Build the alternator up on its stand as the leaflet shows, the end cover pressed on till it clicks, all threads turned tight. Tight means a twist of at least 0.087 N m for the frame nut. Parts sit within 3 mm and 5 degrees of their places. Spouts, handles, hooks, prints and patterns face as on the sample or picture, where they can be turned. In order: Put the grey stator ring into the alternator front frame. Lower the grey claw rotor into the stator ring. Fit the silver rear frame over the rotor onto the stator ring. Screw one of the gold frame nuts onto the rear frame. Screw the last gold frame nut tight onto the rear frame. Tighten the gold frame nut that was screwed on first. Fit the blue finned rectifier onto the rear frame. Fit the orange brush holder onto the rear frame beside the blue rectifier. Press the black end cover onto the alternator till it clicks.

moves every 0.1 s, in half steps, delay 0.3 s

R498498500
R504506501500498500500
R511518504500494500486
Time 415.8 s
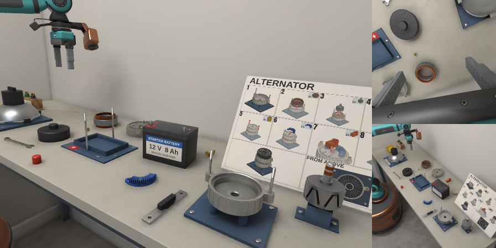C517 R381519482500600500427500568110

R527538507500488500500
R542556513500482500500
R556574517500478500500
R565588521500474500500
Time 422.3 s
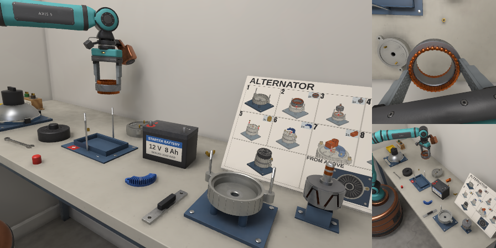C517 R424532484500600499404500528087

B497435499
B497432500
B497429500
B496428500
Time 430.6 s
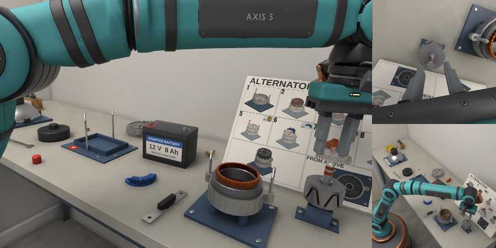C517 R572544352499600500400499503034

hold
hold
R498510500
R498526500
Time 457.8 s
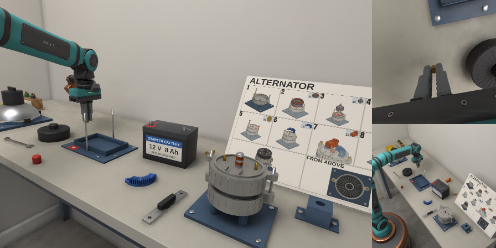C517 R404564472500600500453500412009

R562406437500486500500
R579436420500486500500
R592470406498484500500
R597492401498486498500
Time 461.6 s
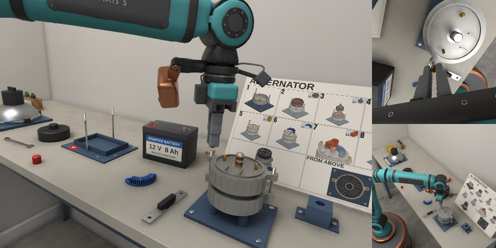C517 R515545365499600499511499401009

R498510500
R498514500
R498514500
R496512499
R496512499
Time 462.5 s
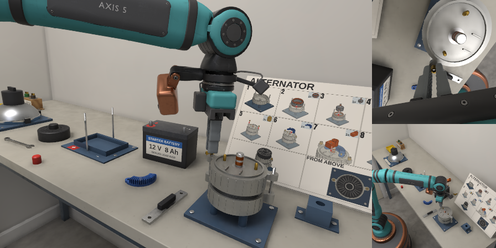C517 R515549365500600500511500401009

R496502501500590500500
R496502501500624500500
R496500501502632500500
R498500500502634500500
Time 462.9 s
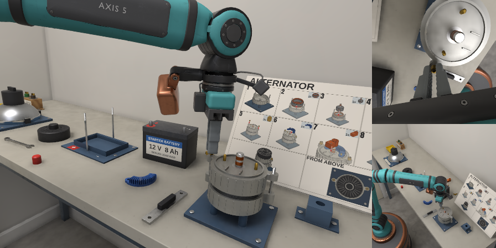C517 R515549365500600500489500401009

R498500500500634498500
R498502500500634498500
R498502500500634498500
R498502500500634500500
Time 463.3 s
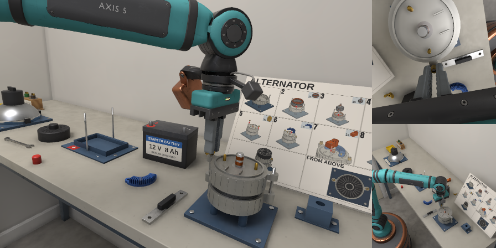C517 R515549365499600500421500438009

R498500500500634500500
R498500500500634500500
R498500500500634498500
R498500500500634500500
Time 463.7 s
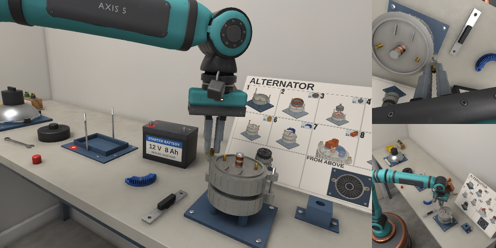C517 R515549365500600500401500514009

R498500500498634500500
R498500500498636500500
R498500500498636500500
R498500500498634500500
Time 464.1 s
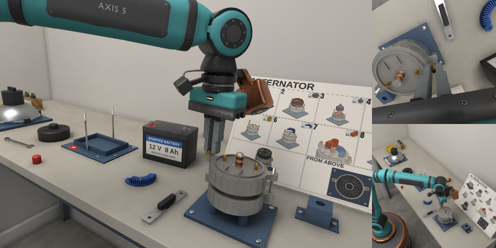C517 R515549365500600500442499581009

R496500499498634500500
R496500499498634500500
R496500499498634500500
R496500499500634500500
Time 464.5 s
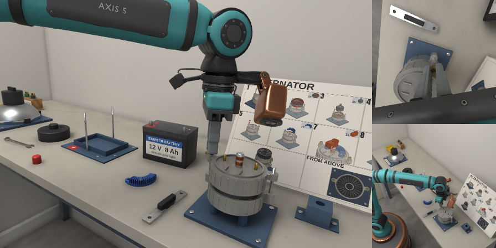C517 R515549365500600500519500598009

R496500499500634500500
R496500499500634500500
R496500499500634502500
R496500499500634502500
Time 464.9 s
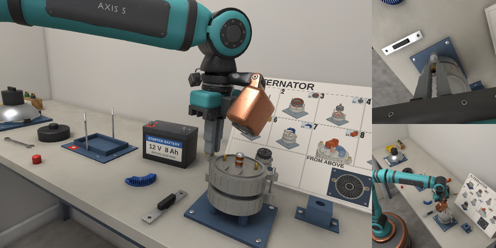C517 R515549365500600500584500554009

R496500499500634502500
R496500499500634502500
R496500499500636502500
R496500499500634500500
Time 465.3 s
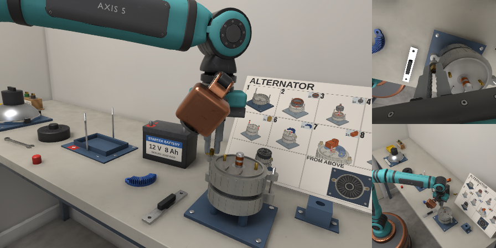C517 R515550365500600500597500476009

R496500499500606500500
R496500499500562500500
hold
hold
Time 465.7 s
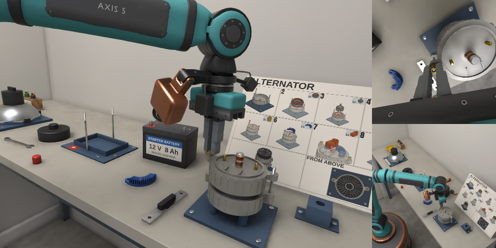C517 R515550365500600500553500415009

hold
R496500499500502500510
R496500499500502500507
R496500499500500500500
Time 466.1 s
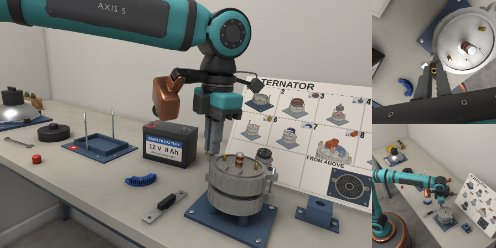C517 R515550365500600500544500410009

R498498502500470500500
R498496502500426500500
R498496500500388500500
R498496500500370500500
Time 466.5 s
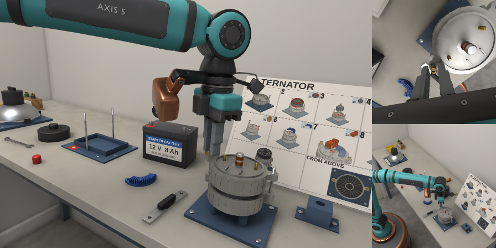C517 R515550364500600500547500412016

R498498500500364500500
R498498502500362500500
R498498500500362500500
R498496500500364500500
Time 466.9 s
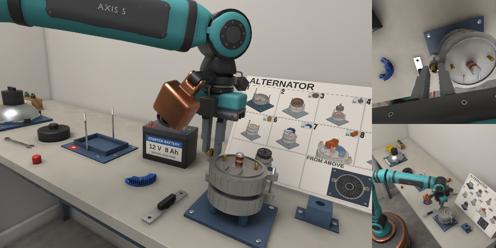C517 R515550364500600500593500464016

R496496499500364498500
R496496499500364498500
R496498501500362498500
R498498502500362498500
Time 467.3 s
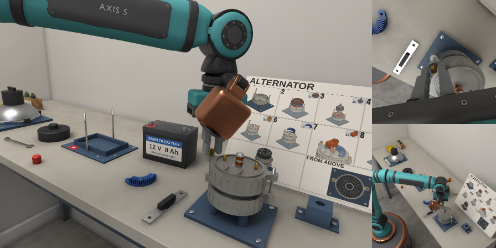C517 R515550364499600500589501545016

R498498502500364500500
R498496500500364500500
R498496500500364498500
R498496500500362498500
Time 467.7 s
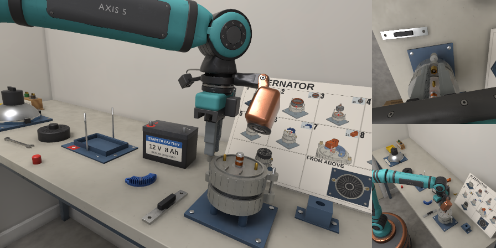C517 R515550365500600500526500596016

R496496499500364498500
R496498499500364500500
R496498499500364500500
R498498500500362500500
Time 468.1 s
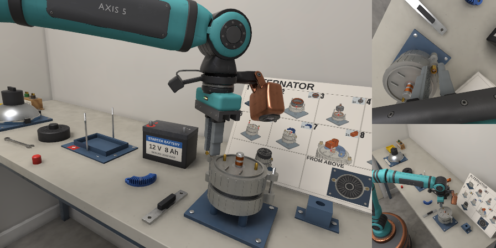C517 R515550365500600500446500584016

R498496500500362500500
R498496500500364500500
R498496500500364500500
R496496499500364500500
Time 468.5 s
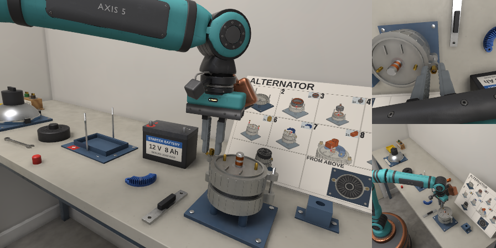C517 R515550365500600500401500517016

R496496499500362502500
R496498499500384502500
R498498502500428502500
R498498502500468500500
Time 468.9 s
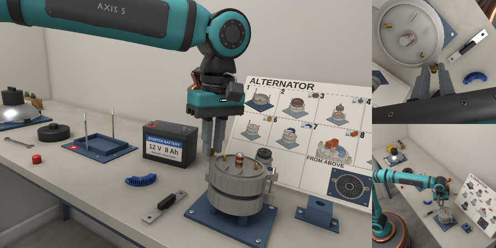C517 R515550365500600500421500439016

R498496502500492500500
hold
hold
R498498500500502500484
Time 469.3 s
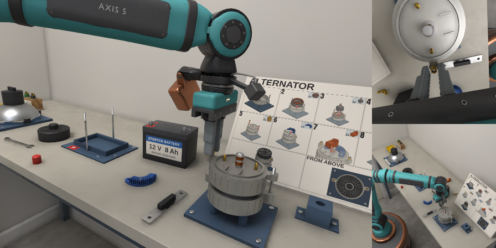C517 R515550365500600500445500417016

hold
hold
hold
R498498500500520500500
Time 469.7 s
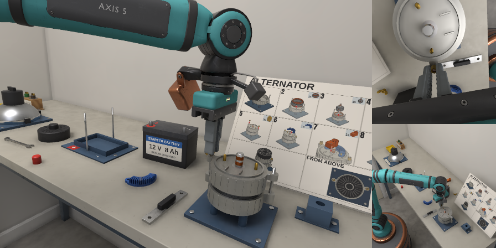C517 R515550365500600500444500417009

R498498500500564500500
R498498500500604498500
R498498500500628498500
R498498500500634498500
R498498500500638500500
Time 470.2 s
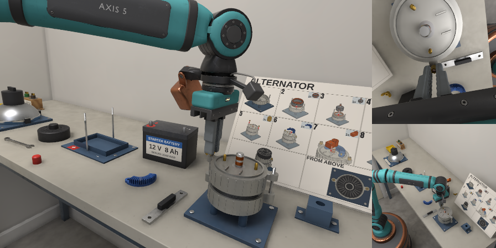C517 R515550365499600500427500431009

R496498499500638498500
R496498499500638498500
R496498499500636500500
R496498499500636500500
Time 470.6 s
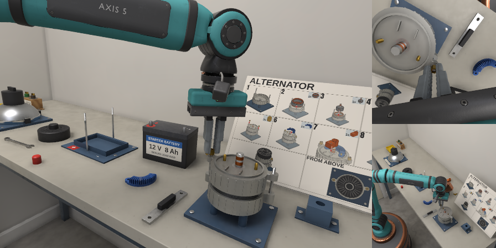C517 R515550365499600500400499506009

R496498499498636500500
R496498499498636500500
R496498499498636500500
R496498499500638500500
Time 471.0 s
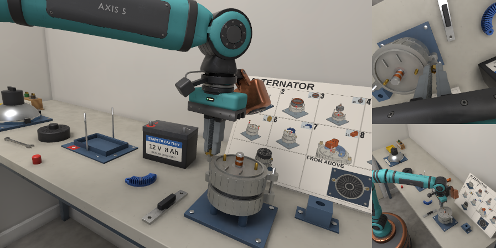C517 R515550365500600501437500578009

R496498499500638500500
R496498499500638500500
R496498499500636502500
R496498499500636502500
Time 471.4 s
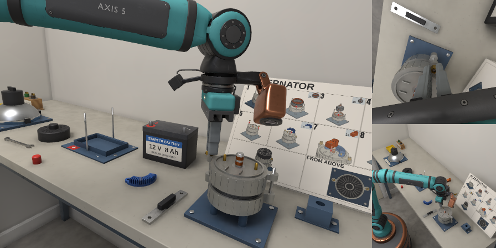C517 R515550365500600500515500599009

R496498501500636502500
R496498501500636500500
R496498501500636500500
R496498501500638500500
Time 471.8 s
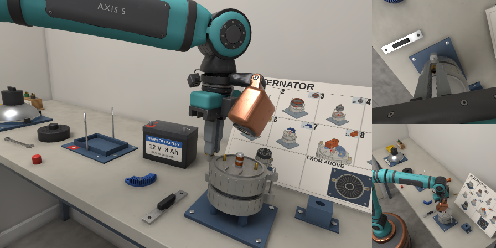C517 R515550365500600500583500556009

R496498501500638502500
R498498502502638502500
R498498500502636500500
R498498500502622500500
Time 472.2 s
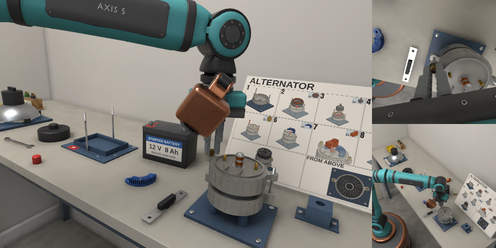C517 R515550364501600500597499476009

R498498500500582500500
hold
hold
hold
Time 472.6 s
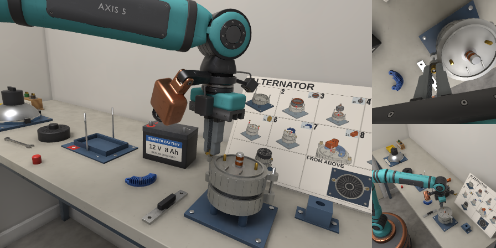C517 R515550365500600500552500414009

hold
R498498502500500500510
R498498502500500500507
hold
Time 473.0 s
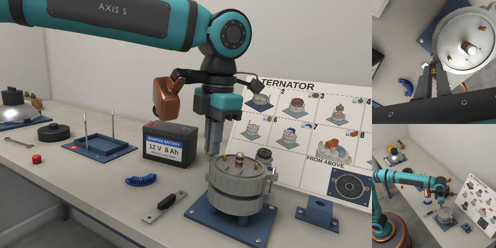C517 R515550365500600500543500410009

R496496499
R496496499500486500500
R496496499500444500500
R498498500500402500500
